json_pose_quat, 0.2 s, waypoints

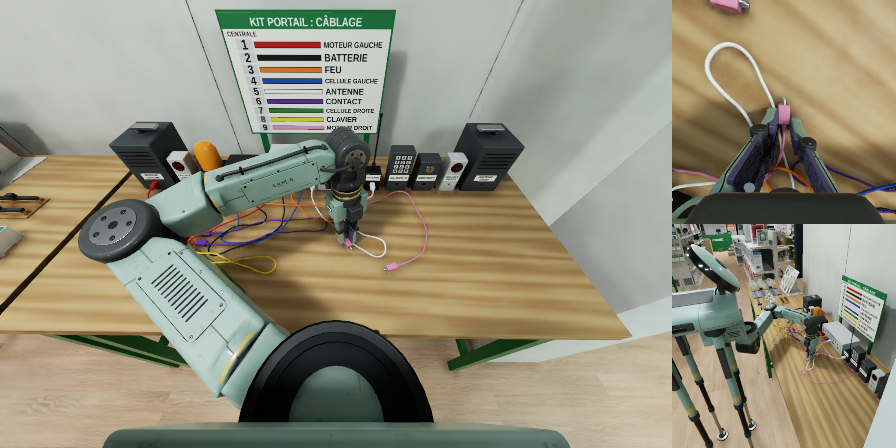R 590 -24 25, -4 -2 -100, -50 86 1, 14. Base. Head 0 50. Camera 233 0 504, 64 0 -77, 0 -100 0
{"arm": {"position": [0.590, -0.024, 0.025], "rotation": [0.023, 0.260, -0.965, 0.004], "gripper": 0.014}, "base": [0.000, 0.000, 0.000], "head": [0.001, 0.878]}

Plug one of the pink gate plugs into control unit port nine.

{"arm": {"position": [0.590, -0.024, 0.038], "rotation": [0.023, 0.265, -0.964, 0.004], "gripper": 0.000}}
